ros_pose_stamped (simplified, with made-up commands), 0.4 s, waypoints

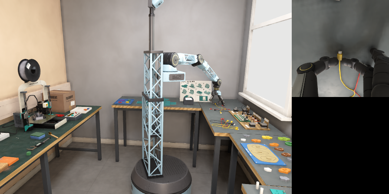R 818 441 17, 1 1 -100, 96 -29 1, 7, tips 0 -17 158, 30 97 175, 0 13 161, -30 95 176. Base. Camera -507 -1774 635, 19 96 -21, 98 -19 0
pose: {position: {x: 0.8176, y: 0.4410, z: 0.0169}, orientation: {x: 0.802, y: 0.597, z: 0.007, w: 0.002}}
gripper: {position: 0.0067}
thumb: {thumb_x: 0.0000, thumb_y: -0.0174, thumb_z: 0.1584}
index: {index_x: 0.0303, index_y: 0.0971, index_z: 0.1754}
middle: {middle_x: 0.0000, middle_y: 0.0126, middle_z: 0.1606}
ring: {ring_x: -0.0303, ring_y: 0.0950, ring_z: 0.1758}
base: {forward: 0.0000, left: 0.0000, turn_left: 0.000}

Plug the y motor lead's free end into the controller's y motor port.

pose: {position: {x: 0.8168, y: 0.4374, z: 0.0097}, orientation: {x: 0.802, y: 0.597, z: 0.004, w: -0.001}}
gripper: {position: 0.0108}
thumb: {thumb_x: 0.0000, thumb_y: -0.0199, thumb_z: 0.1584}
index: {index_x: 0.0303, index_y: 0.0988, index_z: 0.1753}
middle: {middle_x: 0.0000, middle_y: 0.0146, middle_z: 0.1606}
ring: {ring_x: -0.0303, ring_y: 0.0944, ring_z: 0.1762}
base: {forward: 0.0002, left: 0.0000, turn_left: -0.001}
